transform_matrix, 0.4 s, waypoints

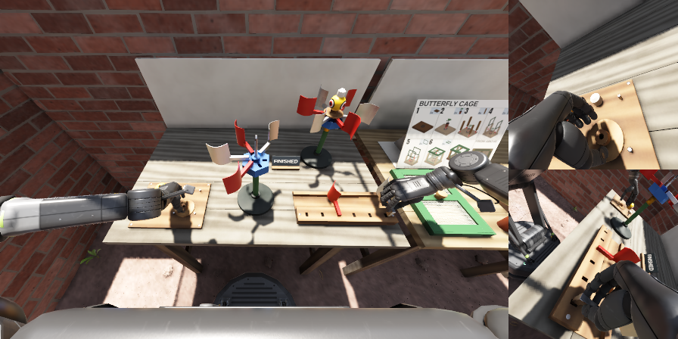R 354 -485 72, 0 0 -100, 2 100 0, 6, tips 17 34 124, 25 56 125, 4 55 124, -12 53 121, -27 52 109. L 380 269 55, 3 -8 -100, -94 -33 0, 46, tips 15 -16 124, 21 -77 125, 4 -77 126, -12 -78 122, -28 -80 109. Base. Head 0 50. Camera 70 -2 617, 64 0 -77, 0 -100 0
right matrix: -1.000 0.016 -0.002 0.354 0.016 1.000 -0.002 -0.485 0.002 -0.002 -1.000 0.072; gripper: 0.006; thumb: 0.017 0.034 0.124; index: 0.025 0.056 0.125; middle: 0.004 0.055 0.124; ring: -0.012 0.053 0.121; little: -0.027 0.052 0.109
left matrix: 0.329 -0.944 0.027 0.380 -0.940 -0.330 -0.084 0.269 0.088 0.002 -0.996 0.055; gripper: 0.046; thumb: 0.015 -0.016 0.124; index: 0.021 -0.077 0.125; middle: 0.004 -0.077 0.126; ring: -0.012 -0.078 0.122; little: -0.028 -0.080 0.109
base: 0.000 0.000 0.000
head: 0.000 0.871

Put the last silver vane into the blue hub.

right matrix: -0.956 0.292 0.000 0.356 0.292 0.956 0.006 -0.436 0.002 0.005 -1.000 0.162; gripper: 0.000; thumb: 0.019 0.067 0.108; index: 0.020 0.037 0.117; middle: 0.005 0.047 0.120; ring: -0.012 0.048 0.119; little: -0.027 0.051 0.109
left matrix: 0.329 -0.944 0.028 0.379 -0.940 -0.330 -0.085 0.269 0.090 0.002 -0.996 0.055; index: 0.021 -0.078 0.125; middle: 0.003 -0.077 0.125
